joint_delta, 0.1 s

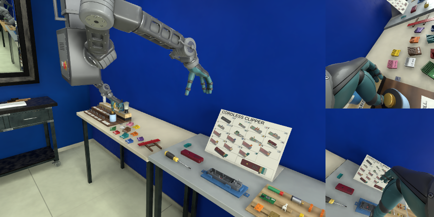R joints 38 126 -49 124 106 -34 8, 392 -508 1339, 0 0 -100, 100 0 0, 96, tips 15 -12 123, 21 106 124, 4 106 125, -13 107 122. L joints -12 83 -38 98 -59 10 120, 361 459 970, -1 1 -100, -85 53 1, 38, tips 5 -19 124, 23 -72 126, 6 -72 125, -10 -40 66. Torso joints 617. Base. Camera -246 -1175 1534, 53 79 -30, 83 -55 3

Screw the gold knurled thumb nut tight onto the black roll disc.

R502501498500502499497500 L498507483522485477522491t511491499i500500500m500501500r500500500 B500500500
